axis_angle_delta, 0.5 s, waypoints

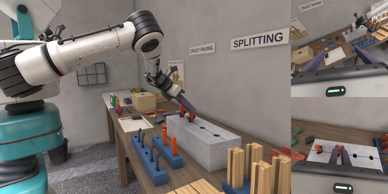R 683 -179 172, 68 -19 -71, -28 -96 0, 13. L 348 256 433, 69 -42 -59, -55 -83 -5, 128. Base. Camera 71 -738 399, 53 83 -19, 83 -55 -7

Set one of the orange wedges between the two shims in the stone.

right position: 0.0 0.0 -1.8; rotation: 0.60 -0.73 -0.31 0.1; gripper: 0.9
left position: 0.0 0.0 0.0
base: 0.0 0.0 0.0
